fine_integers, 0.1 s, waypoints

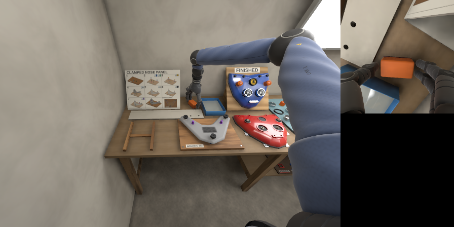R 921 -345 32, 0 0 -100, 96 29 0, 94, tips 0 -59 177, 15 58 178, -15 57 178. Base. Camera 142 -21 598, 76 -13 -64, -17 -99 0
92069,-34482,3175,-18700,-25219,39,9390,0,-5891,17678,1517,5753,17788,-1517,5744,17800,0,0,0

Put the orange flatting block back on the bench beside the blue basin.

92103,-34476,3199,-18701,-25231,12,8970,0,-5458,17677,1517,5320,17788,-1517,5312,17799,-24,13,3
